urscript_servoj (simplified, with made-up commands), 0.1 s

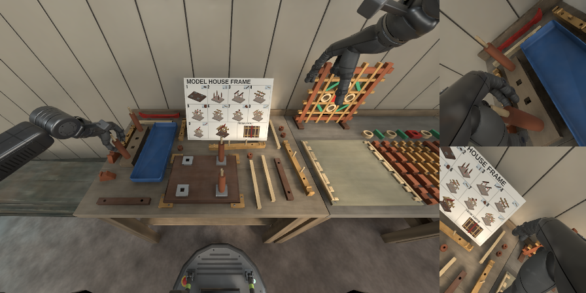R joints 115 61 -76 106 87 -89 36, 471 -270 1162, 0 0 -100, 98 17 0, 96, tips 15 -12 123, 23 106 124, 6 106 125, -10 40 66, -21 39 60. L joints 58 74 -54 100 64 -60 28, 512 421 901, -1 0 -100, -100 -2 1, 42, tips 15 -19 124, 24 -75 125, 6 -75 125, -10 -40 66, -22 -39 59. Torso joints 262. Base. Head 0 45. Camera 105 1 1349, 66 0 -75, 0 -100 0
right: servoj([2.0089, 1.0611, -1.3199, 1.8484, 1.5264, -1.5474, 0.6313])
right: rq_move(0)
right: set_thumb([0.015, -0.012, 0.123])
right: set_index([0.023, 0.106, 0.124])
right: set_middle([0.006, 0.106, 0.125])
right: set_ring([-0.010, 0.040, 0.066])
right: set_little([-0.021, 0.039, 0.060])
left: servoj([1.0057, 1.2878, -0.9386, 1.7476, 1.1221, -1.0447, 0.4953])
left: rq_move(145)
left: set_thumb([0.015, -0.019, 0.124])
left: set_index([0.024, -0.075, 0.125])
left: set_middle([0.006, -0.075, 0.125])
left: set_ring([-0.010, -0.040, 0.066])
left: set_little([-0.022, -0.039, 0.059])
set_torso([0.262])
set_base([0.000, 0.000, 0.0000])
set_head([-0.0004, 0.7855])

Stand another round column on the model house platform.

right: set_middle([0.005, 0.106, 0.125])
left: servoj([0.9909, 1.2875, -0.9434, 1.7448, 1.1125, -1.0262, 0.5003])
left: rq_move(143)
set_base([0.000, 0.000, -0.0003])
set_head([-0.0006, 0.7832])
